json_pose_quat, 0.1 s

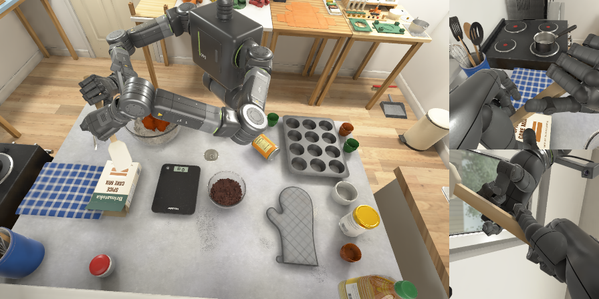R 616 66 385, 99 11 -1, -7 71 70, 0, tips 68 95 77, 22 45 65, 6 45 54, -12 43 52, -28 37 51. L 577 137 339, -13 -48 -87, -97 26 0, 29, tips 16 -16 107, 16 -78 108, 6 -44 76, -10 -41 66, -22 -39 59. Base. Camera 628 693 865, -41 -41 -82, -75 66 4
{"right": {"position": [0.616, 0.066, 0.385], "rotation": [0.634, 0.232, 0.673, 0.302], "gripper": 0.000, "thumb": [0.068, 0.095, 0.077], "index": [0.022, 0.045, 0.065], "middle": [0.006, 0.045, 0.054], "ring": [-0.012, 0.043, 0.052], "little": [-0.028, 0.037, 0.051]}, "left": {"position": [0.577, 0.137, 0.339], "rotation": [0.205, 0.589, -0.766, 0.159], "gripper": 0.029, "thumb": [0.016, -0.016, 0.107], "index": [0.016, -0.078, 0.108], "middle": [0.006, -0.044, 0.076], "ring": [-0.010, -0.041, 0.066], "little": [-0.022, -0.039, 0.059]}, "base": [0.000, 0.000, 0.000]}

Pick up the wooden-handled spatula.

{"right": {"position": [0.616, 0.066, 0.384], "rotation": [0.633, 0.233, 0.673, 0.303], "thumb": [0.064, 0.095, 0.079], "index": [0.022, 0.045, 0.062], "middle": [0.006, 0.047, 0.053], "ring": [-0.013, 0.044, 0.050]}, "left": {"position": [0.581, 0.158, 0.372], "rotation": [0.205, 0.587, -0.767, 0.158], "index": [0.016, -0.077, 0.108], "middle": [0.006, -0.044, 0.075], "ring": [-0.010, -0.041, 0.065], "little": [-0.021, -0.039, 0.058]}}
